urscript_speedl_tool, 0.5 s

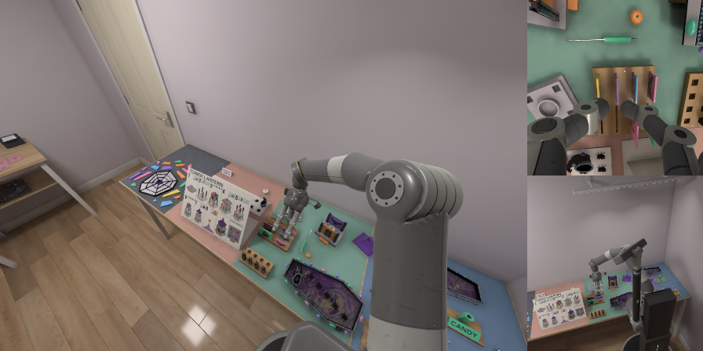R 145 713 497, -2 100 -9, -61 -9 -79, 13, tips 0 -19 176, 30 125 157, 0 17 178, -30 125 157. Base. Head 33 42. Camera 868, 0 66 75, 100 0 0

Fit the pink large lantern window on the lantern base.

speedl(in_tool([-0.182, 0.103, 0.066, 0.01, -0.05, -0.13]), a=5)
rq_move(233)
set_thumb([0.000, 0.000, 0.000])
set_index([0.000, 0.000, 0.000])
set_middle([0.000, 0.000, 0.000])
set_ring([0.000, 0.000, 0.000])
set_base([0.000, 0.000, 0.000])
set_head([0.00, 0.00])
